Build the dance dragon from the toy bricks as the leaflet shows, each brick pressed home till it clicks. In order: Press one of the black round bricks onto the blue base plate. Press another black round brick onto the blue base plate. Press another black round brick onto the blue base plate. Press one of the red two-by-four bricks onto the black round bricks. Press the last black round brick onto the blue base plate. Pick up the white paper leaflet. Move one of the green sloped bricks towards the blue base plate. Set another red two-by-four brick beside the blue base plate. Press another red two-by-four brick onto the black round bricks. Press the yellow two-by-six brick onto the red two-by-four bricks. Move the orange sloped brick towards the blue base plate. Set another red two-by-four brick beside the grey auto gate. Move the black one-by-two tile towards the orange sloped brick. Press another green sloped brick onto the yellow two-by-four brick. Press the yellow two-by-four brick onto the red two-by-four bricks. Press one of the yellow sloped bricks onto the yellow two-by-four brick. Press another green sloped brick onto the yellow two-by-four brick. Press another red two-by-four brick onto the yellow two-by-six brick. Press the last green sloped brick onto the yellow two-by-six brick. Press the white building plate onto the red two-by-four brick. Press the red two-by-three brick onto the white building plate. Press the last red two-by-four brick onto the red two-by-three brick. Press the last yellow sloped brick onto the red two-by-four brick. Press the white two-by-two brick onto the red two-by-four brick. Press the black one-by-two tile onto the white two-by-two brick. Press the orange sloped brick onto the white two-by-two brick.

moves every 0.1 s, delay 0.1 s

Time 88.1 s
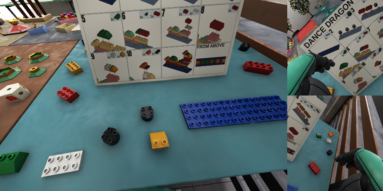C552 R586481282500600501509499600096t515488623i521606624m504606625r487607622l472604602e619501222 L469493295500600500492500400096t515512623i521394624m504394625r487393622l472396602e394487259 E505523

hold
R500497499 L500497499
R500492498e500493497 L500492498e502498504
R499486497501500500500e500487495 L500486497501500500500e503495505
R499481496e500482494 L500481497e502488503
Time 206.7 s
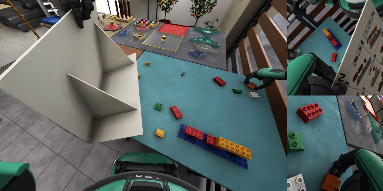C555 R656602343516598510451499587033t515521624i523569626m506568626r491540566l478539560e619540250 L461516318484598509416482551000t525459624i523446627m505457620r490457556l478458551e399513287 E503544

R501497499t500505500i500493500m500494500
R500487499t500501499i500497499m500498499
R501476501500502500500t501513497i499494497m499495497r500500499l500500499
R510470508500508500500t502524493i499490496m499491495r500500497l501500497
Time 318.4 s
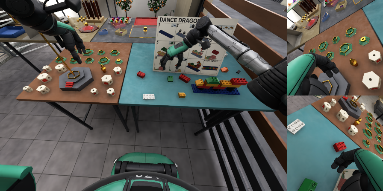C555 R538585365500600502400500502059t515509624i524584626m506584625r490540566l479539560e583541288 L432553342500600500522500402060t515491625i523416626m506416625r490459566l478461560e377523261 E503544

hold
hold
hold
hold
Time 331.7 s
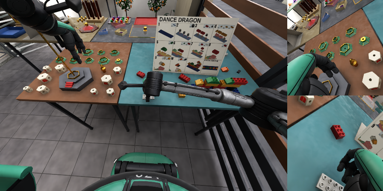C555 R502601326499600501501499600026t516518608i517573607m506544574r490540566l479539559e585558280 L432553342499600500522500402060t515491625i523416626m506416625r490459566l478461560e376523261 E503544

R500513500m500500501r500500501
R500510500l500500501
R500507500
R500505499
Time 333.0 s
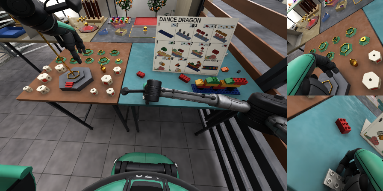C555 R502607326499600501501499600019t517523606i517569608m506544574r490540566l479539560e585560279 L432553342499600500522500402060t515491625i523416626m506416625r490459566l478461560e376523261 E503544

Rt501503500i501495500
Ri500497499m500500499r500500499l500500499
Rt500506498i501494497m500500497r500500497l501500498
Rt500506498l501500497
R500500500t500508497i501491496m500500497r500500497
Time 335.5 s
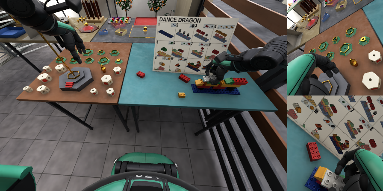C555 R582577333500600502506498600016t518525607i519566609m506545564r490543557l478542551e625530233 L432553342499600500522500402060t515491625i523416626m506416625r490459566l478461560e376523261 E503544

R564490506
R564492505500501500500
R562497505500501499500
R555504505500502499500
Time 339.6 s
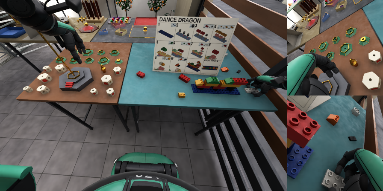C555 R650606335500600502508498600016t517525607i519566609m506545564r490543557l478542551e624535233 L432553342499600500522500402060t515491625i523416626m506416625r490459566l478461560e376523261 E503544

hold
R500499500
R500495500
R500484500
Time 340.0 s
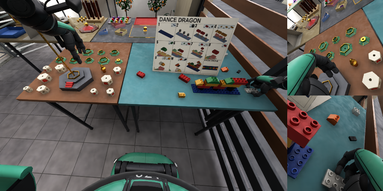C555 R650605335500600501508499600016t518525607i519566609m506545564r490543557l478542551e624535233 L432553342499600500522500402060t515491625i523416626m506416625r490459566l478461560e376523261 E503544

R500471500
R497457500t502516492m500500499r499500499
R492448500
R476451501
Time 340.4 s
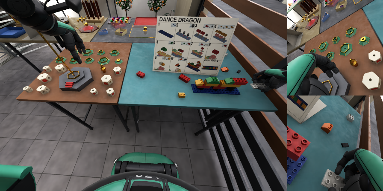C555 R649589335501600502508498600016t518525607i519566609m506545563r490543556l478542551e625531230 L432553342499600500522500402060t515491625i523416626m506416625r490459566l478461560e376523261 E503544

R461460502
R451472503
R450482504500499500500
R459494503
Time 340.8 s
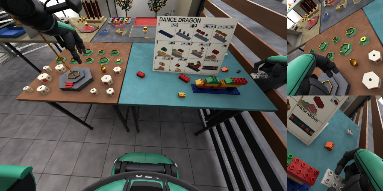C555 R631576336501600502508498600016t519525607i519566609m506545563r489543556l478542551e626527227 L432553342499600500522500402060t515491625i523416626m506416625r490459566l478461560e376523261 E503544

R472502502
R485504500
hold
R500500500499500501500
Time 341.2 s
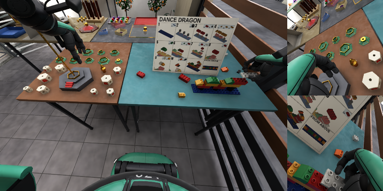C555 R623577336501600502508498600016t519525607i519566609m506545563r489543556l478542551e625528227 L432553342499600500522500402060t515491625i523416626m506416625r490459566l478461560e376523261 E503544

hold
hold
R500501500
R500507500500499500500
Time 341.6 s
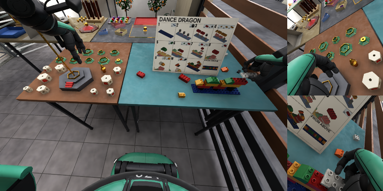C555 R623577336500600501508499600016t519525607i519566609m506545563r489543556l478542551e625528227 L432553342499600500522500402060t515491625i523416626m506416625r490459566l478461560e376523261 E503544

R501515501500498500500
R501517501
R500514500
R500510499
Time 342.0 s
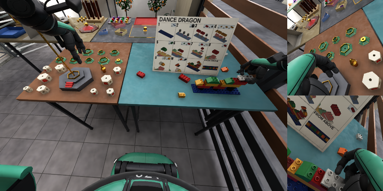C555 R623583337500600501506499600016t519525607i519566609m506545563r489543556l478542551e625529228 L432553342499600500522500402060t515491625i523416626m506416625r490459566l478461560e376523261 E503544

R500508500
R500508500
R500510500
R500510500
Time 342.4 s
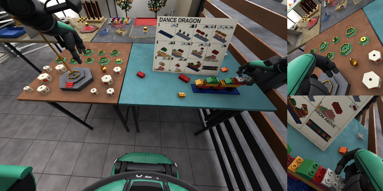C555 R624585337500600502506498600016t519525606i519567608m506545563r489543556l478542551e626529229 L432553342499600500522500402060t515491625i523416626m506416625r490459566l478461560e376523262 E503544

R500511499
R500511499
R500512499
hold
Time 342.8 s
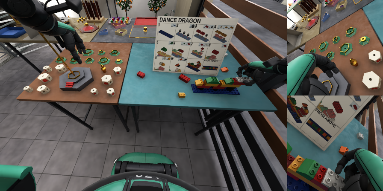C555 R624585337500600502506498600016t519525606i519567608m506545563r489543556l478542551e626529228 L432553342499600500522500402060t515491625i523416626m506416625r490459566l478461560e376523262 E503544

R500511499
hold
R500512499
Rt500515494
R500513499
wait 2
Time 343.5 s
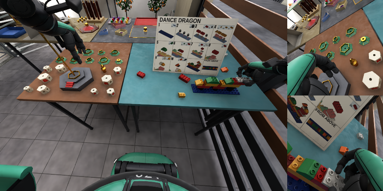C555 R624586337500600503506497600016t519525606i519567608m506545563r489543556l478542551e626529228 L432553342499600500522500402060t515491625i523416626m506416625r490459566l478461560e376523262 E503544

hold
hold
hold
hold
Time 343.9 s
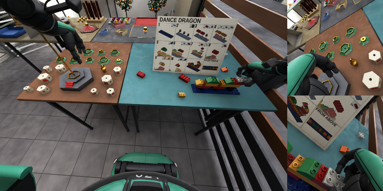C555 R624586337500600502506498600016t518525606i519567608m506545563r489543556l478542551e626529228 L432553342499600500522500402060t515491625i523416626m506416625r490459566l478461560e376523262 E503544

R500507500t500511497i501487495
R500504500t500504499i500495499
R500503501t500499500i501500500
R501500501t500498500i500501500
R500487501t500497500i500502500
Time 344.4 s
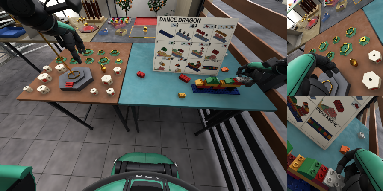C555 R623586337500600501506499600017t518525606i519568608m506545563r489543556l478542551e625529228 L432553342499600500522500402060t515491625i523416626m506416625r490459566l478461560e376523262 E503544

R497473501t500497500i500503500
R480469504500503500500t499495500i499507500m500500502r500499501l500499501
R461474509500505500500t498492503i498510501m500499506r500500503l500500503
R447486513500507500500t498494502r500499504l500499504
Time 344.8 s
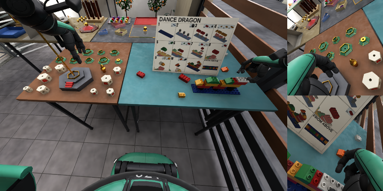C555 R618577338500600501509499600024t518520606i518573608m506544564r490542557l478541552e625529230 L432553342499600500522500402060t515491625i523416626m506416625r490459566l478461560e376523262 E503544

R442495515500508500500i498504500m500500506r501497504l501498506
R441502514500507500500t499499500i499501500m500500506r500498505
R443503514500507500500i499500500r500500504l501500502
R444504513500507500500m500500503r500501503l501500502e486517538
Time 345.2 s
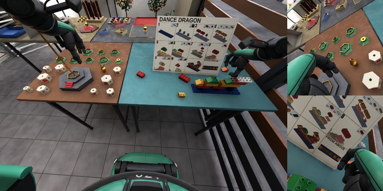C555 R595575344500600501519499598032t516515608i516579609m506544572r490540563l478539558e622537242 L432553342499600500522500402060t515491625i523416626m506416625r490459566l478461560e376523261 E503544

R444505513500507500500r500500502e482516540
R444504514500507500500r500500502e478516541
R443504514500507500500r500499501
R443505513500507500500
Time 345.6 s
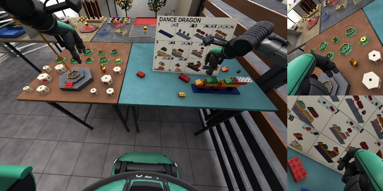C555 R571577350499600501529499596032t516515608i516579609m506544574r490541565l479539559e613544260 L432553342499600500522500402060t515491625i523416626m506416625r490459566l478461560e376523261 E503544

R444505513500507500500
R444505513500507500500
R444504513500507499500e458507537
R444504513501508499500e455503535
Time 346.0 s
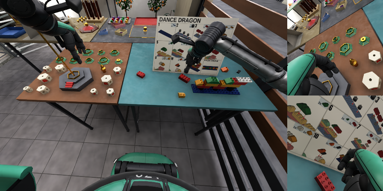C555 R548579356499600501539500592032t516515608i516579609m506544574r490540566l479539559e597549276 L432553342499600500522500402060t515491625i523416626m506416625r490459566l478461560e376523261 E503544

R444504513501507500500e453502531
R444505513500507500500e450502528
R445504514500507500500e446500524
R445505513501507500500e444498520
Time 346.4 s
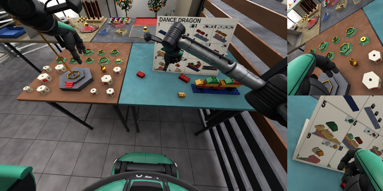C555 R525581361499600501549500587032t516515608i516579609m506544574r490540566l479539559e576549288 L432553342499600500522500402060t515491625i523416626m506416625r490459566l478461560e376523261 E503544

R445505513501507500500e442495515
R446507512501507500500e441494511
R451508511501506500500e443492507
R462510509501505500500e455491503
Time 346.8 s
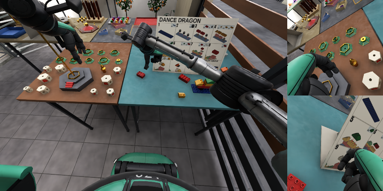C555 R502584367499600501557500582032t516515608i516579609m506544574r490540566l479539559e552546294 L432553342499600500522500402060t515491625i523416626m506416625r490459566l478461560e376523261 E503544

R475510506e469491501
R488507503e485494501
R497502501
R501500501500501501500
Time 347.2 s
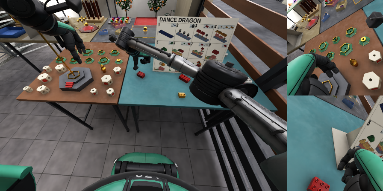C555 R493587369500600501560499580032t516515608i516579609m506544574r490540566l479539559e544544294 L432553342499600500522500402060t515491625i523416626m506416625r490459566l478461560e376523261 E503544

hold
R500500500500500500500
hold
Rt501498503i500503505m500500504
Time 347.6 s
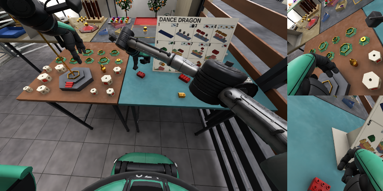C555 R493587370499600501561500580032t516515608i516579609m506544574r490540566l479539559e544543294 L432553342499600500522500402060t515491625i523416626m506416625r490459566l478461560e376523261 E503544

Rt501491512i502512514m499501521
Rt501483515i504521514m498522542
Rt499479511i505520508m500555544
Rt499484504i505509503m501553527
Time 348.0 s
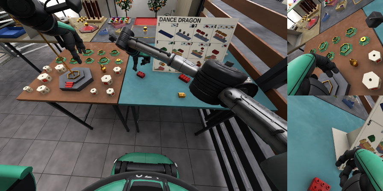C555 R493587370499600501560500580072t516497624i519601624m504566618r490540566l479539559e544544294 L432553342499600500522500402060t515491625i523416626m506416625r490459566l478461560e376523261 E503544

Rt499491499i504501501m502539507
Rt499496499i503502500m501517500
hold
hold
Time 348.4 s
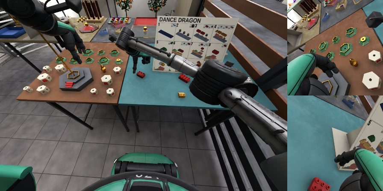C555 R493587370499600501560500580096t515488623i523605624m506606626r490540566l479539559e544544294 L432553342499600500522500402060t515491625i523416626m506416625r490459566l478461560e376523261 E503544

R500510500t500505501i500494501m500497500e500500500
R500518500t500511501i500488501m500491499e499501500
R500515500t500512501i500486501m500489500e499501500
R500505500t500513500i500488500m500488500
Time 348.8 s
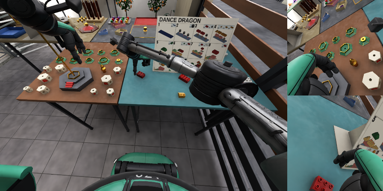C555 R493592370499600501561500580083t515498624i523594626m506598625r490540566l479539559e544544294 L432553342499600500522500402060t515491625i523416626m506416625r490459566l478461560e376523261 E503544

Rt500511500i500490500m500488500
Rt500505500i500496500m500490500
Rt500504500i500497500m500495500
R500501500t500504500m500499500
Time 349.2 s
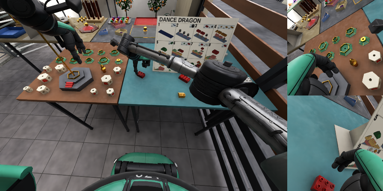C555 R493592370499600501561500580063t515507624i523585626m506585625r490540566l479539559e544544294 L432553342499600500522500402060t515491625i523416626m506416625r490459566l478461560e376523261 E503544

R500507500500501500500t500502500m500498500e499499500
R500515500t500504500i500496500m500495500e499499500
R501519500t500504500i500496500e498502499
R501519500t500504500i500495500m500495500
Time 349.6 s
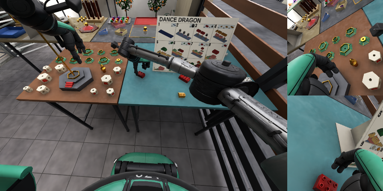C555 R493598370499600501561500579054t515512624i523581626m506581625r490540566l479539559e543544293 L432553342499600500522500402060t515491625i523416626m506416625r490459566l478461560e376523261 E503544

R500514499t500504500i500495500m500495500
R500510499t500504500i500495500m500495500
R500504500501500499500t500504500i500495500m500495500
R500502500t500504500i500495500m500495500
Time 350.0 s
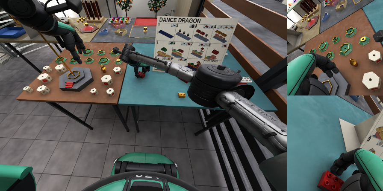C555 R493602370500600501561499579044t515517624i523575626m506575625r490540566l479539559e542546293 L432553342499600500522500402060t515491625i523416626m506416625r490459566l478461560e376523261 E503544

R500500499500500500500t500504500i500495500m500495500
Rt500504500i500495500m500495500
R500498500t500504500i500494500m500495500
R500495500t500504500i500494500m500495500
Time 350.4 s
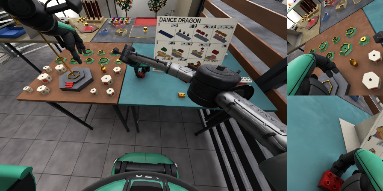C555 R493602370500600501561499579033t515521624i523569626m506569625r490540566l479539559e542546293 L432553342499600500522500402060t515491625i523416626m506416625r490459566l478461560e376523261 E503544

R501485500t500505500i500494500m500495500
R505476499500499500500t500500499i500499500m500495500
R521475495500497500500t501508498i500496498m500497498
R539480490500495500500t502521495i499491497m500493496r500501498l500500498e554495503
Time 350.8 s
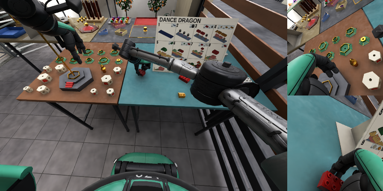C555 R496594369500600502560499580029t515522624i523565625m506565626r490540566l479539559e549544294 L432553342499600500522500402060t515491625i523416626m506416625r490459566l478461560e376523261 E503544

R552485487500494500500t503531490i498486495m499488494r500500497e565496498
R555488487499493500500t502530490i498485495m499487495r500500497l501500497e564497492
R555488486499493500500r500500497e560501485
R554489486499493500500r500500497l501501498
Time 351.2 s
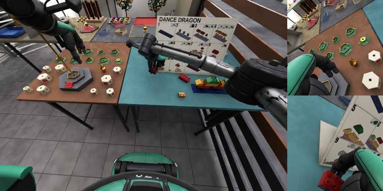C555 R518589363499600502552499585026t515525624i523565625m506566625r490540562l479539556e575543291 L432553342499600500522500402060t515491625i523416626m506416625r490459566l478461560e376523261 E503544

R555489486499493500500r500500497l500500498
R555490486499493500500m500486494r500500497l500500498
R555489487500493500500
R554489487500493500500i498484495r500501498l500501498e545491468
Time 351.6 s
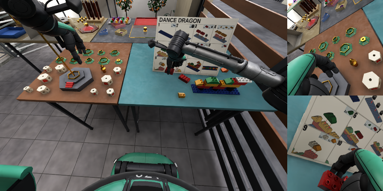C555 R540584358499600502543498590026t515525624i524565625m506566625r490540559l479540554e596542279 L432554342499600500522500402060t515491625i523416626m506416625r490459566l478461560e376523261 E503544

R554490486499493500500e542489465
R554490486499494500500e537489463
R554488487500494500500t503529490r500501499l500501498e533489460
R554489486500493500500e530488458
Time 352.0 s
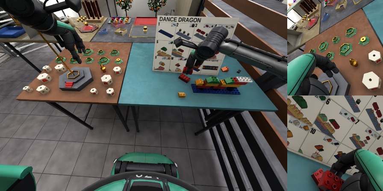C555 R563580352500600502534498594026t515525624i524565625m506566625r490541557l478541552e612537264 L432553342499600500522500402060t515491625i523416626m506416625r490459566l478461560e376523261 E503544

R554490486499493500500
R555490487499493500500r499501499
R555489487500493500500
R555489486500493500500
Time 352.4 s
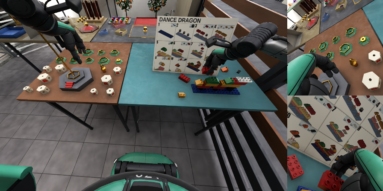C555 R585576346500600502524498597026t515525624i524565625m506566625r490542556l478542551e621533246 L432553342499600500522500402060t515491625i523416626m506416625r490459566l478461560e376523261 E503544

R556489486500493500500
R557489486500493500500
R557491485500493500500
R554493486500493500500
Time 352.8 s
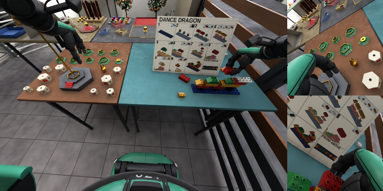C555 R609571340500600502514498599026t515525624i524565625m506566625r490542556l478542551e625528232 L432553342499600500522500402060t515491625i523416626m506416625r490459566l478461560e376523261 E503544

R544499489500495500500
R531503493500496500500
R516503496
hold
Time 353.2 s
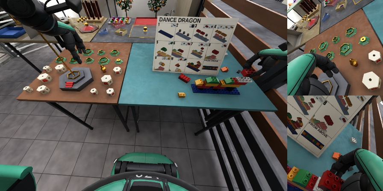C555 R623572336500600502508498600026t515525624i524565625m506566625r490542556l478542551e625527227 L432553342499600500522500402060t515491625i523416626m506416625r490459566l478461560e376523261 E503544

hold
R500500500
R500501500
R500508501
R500515503500501500500
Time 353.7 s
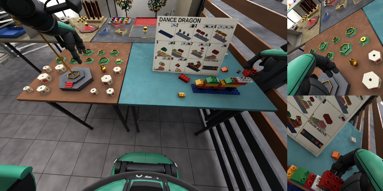C555 R623572336500600502508498600026t515525624i524565625m506566625r490542556l478542551e625527227 L432553342499600500522500402060t515491625i523416626m506416625r490459566l478461560e376523261 E503544

R500517502
R500515501t504529491r500501499
R499511500
R500508500
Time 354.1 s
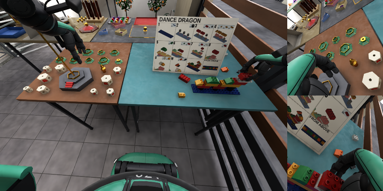C555 R623578337500600502509498600026t515524624i524565625m506565625r490543556l478542551e625528228 L432553342499600500522500402060t515491625i523416626m506416625r490459566l478461560e376523261 E503544

R500509499
R500510499
R500510499
R500511499
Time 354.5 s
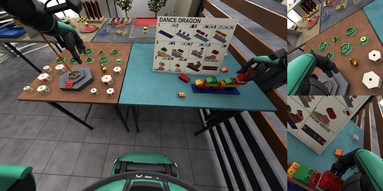C555 R623579338500600503509497600026t515524624i524565625m506565624r490543556l478542551e626528228 L432553342499600500522500402060t515491625i523416626m506416625r490459566l478461560e376523262 E503544

R500512499
Rt504530490m499488496
R500511498
hold
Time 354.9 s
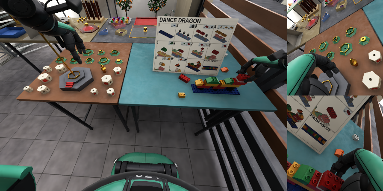C555 R623580338500600503509497600026t515524624i524565625m506565624r490543556l478542551e626528228 L432553342499600500522500402060t515491625i523416626m506416625r490459566l478461560e376523262 E503544

R500512498
hold
R500513498
R500513498498500500500
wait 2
